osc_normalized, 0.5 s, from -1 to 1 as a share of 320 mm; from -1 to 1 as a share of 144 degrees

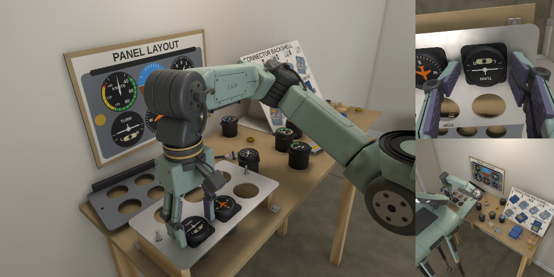R 500 295 95, 0 -1 -100, 9 100 -1, 65. Base. Camera 198 537 459, 64 -63 -45, -72 -68 -7

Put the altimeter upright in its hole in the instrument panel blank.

[0.074, -0.225, 0.092, 0.000, 0.000, 0.000, -0.08, 0.000, 0.000, 0.000]
